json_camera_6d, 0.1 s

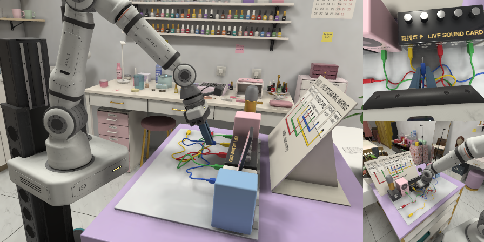R 90 61 887, 36 91 20, -26 31 -91, 11. Camera 412, 3 -95 -32
{"arm": {"position": [0.090, 0.061, 0.887], "rotation": [0.895, -0.279, -0.348, -0.260, 0.309, -0.915], "gripper": 0.011}}

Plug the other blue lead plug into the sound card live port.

{"arm": {"position": [0.104, 0.077, 0.880], "rotation": [0.890, -0.275, -0.364, -0.278, 0.305, -0.911], "gripper": 0.000}}
